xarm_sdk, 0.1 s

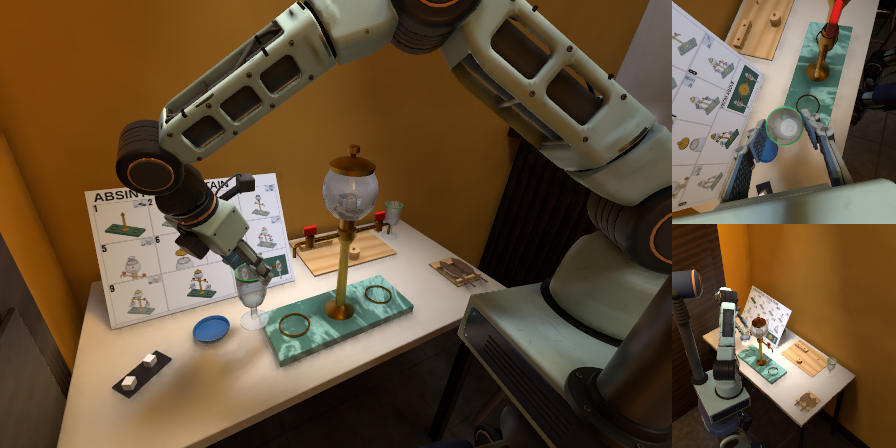R 330 459 184, 35 -36 -87, -72 -70 0, 57. Base. Camera -164 459 535, 84 -28 -46, -29 -96 6
arm.set_servo_cartesian([329.9, 459.5, 183.8, -179.8, -29.9, -46.1])
arm.set_gripper_position(354)
base.move(0.0, 0.0, 0.0)

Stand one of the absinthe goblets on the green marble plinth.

arm.set_servo_cartesian([344.7, 442.9, 179.7, -179.9, -30.0, -45.6])
arm.set_gripper_position(296)
